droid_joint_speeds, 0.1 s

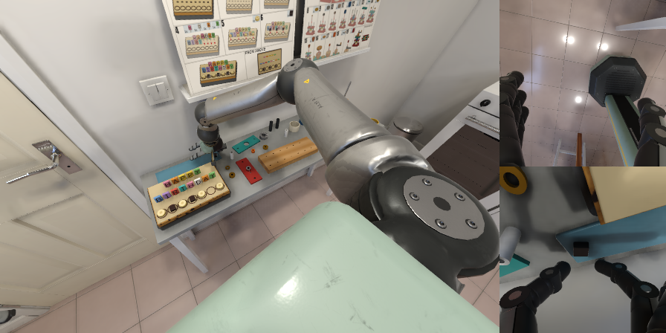R joints 93 32 -120 81 -55 -21 73, 692 -274 46, 44 -19 -88, 40 92 0, 28, tips 0 -24 145, 23 102 129, 0 22 146, -23 100 132. L joints -9 122 16 134 -70 26 -124, 368 365 261, 0 0 -100, 0 -100 0, 126, tips 0 76 145, 23 -74 147, 0 -74 147, -23 -74 147. Torso joints 739. Base. Head -37 51. Camera 115 -45 660, 50 -39 -77, -61 -80 0

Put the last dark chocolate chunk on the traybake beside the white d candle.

[-0.11, 0.08, -0.03, -0.02, 0.26, -0.04, -0.16, 0.78, 0.000, 0.000, 0.000, 0.000, 0.000, 0.000, 0.000, 0.000, 0.000, 0.000, 0.000, 0.000, 0.00, 0.00, 0.00, 0.00, 0.00, 0.00, 0.01, 0.00, 0.000, 0.000, 0.000, 0.000, 0.000, 0.000, 0.000, 0.000, 0.000, 0.000, 0.000, 0.000, 0.000, 0.000, 0.000, 0.00, 0.00, 0.00]
